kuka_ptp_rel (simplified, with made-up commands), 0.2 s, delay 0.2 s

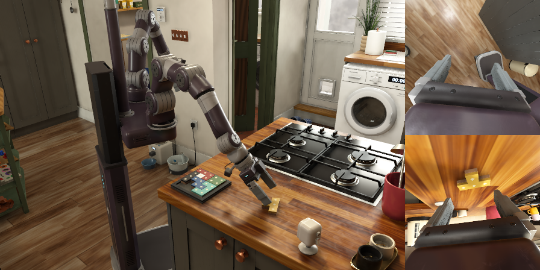R joints 77 22 59 59 76 21 -101, 262 -703 66, 46 -45 -77, 70 72 0, 94. L joints 46 15 16 115 34 40 82, 347 373 141, 25 -25 -93, -43 -89 12, 94. Torso joints 768. Base. Camera -349 -1541 754, 37 83 -42, 91 -42 -3

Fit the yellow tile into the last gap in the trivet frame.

R: PTP_REL {A1 -0.43, A2 0.98, A3 -0.04, A4 -0.88, A5 0.28, A6 -0.29, A7 0.04}
